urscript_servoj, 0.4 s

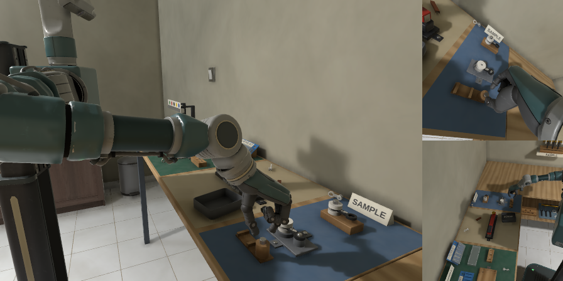R joints 101 87 -111 110 -111 46 -151, 497 -384 66, 0 -1 -100, 100 5 0, 11, tips 15 29 124, 15 65 125, 7 44 74, -10 40 66, -21 39 59. Torso joints 641. Camera 310 -812 358, 18 95 -24, 98 -19 -1
servoj([1.7553, 1.5246, -1.9413, 1.9251, -1.9351, 0.8060, -2.6411])
rq_move(227)
set_thumb([0.015, 0.029, 0.124])
set_index([0.015, 0.065, 0.125])
set_middle([0.007, 0.044, 0.074])
set_ring([-0.010, 0.040, 0.066])
set_little([-0.021, 0.039, 0.059])
set_torso([0.641])

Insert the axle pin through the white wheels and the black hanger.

servoj([1.7349, 1.5212, -1.9511, 1.9218, -1.9556, 0.7795, -2.6267])
rq_move(221)
set_thumb([0.015, 0.027, 0.124])
set_index([0.015, 0.066, 0.125])
set_middle([0.006, 0.044, 0.075])
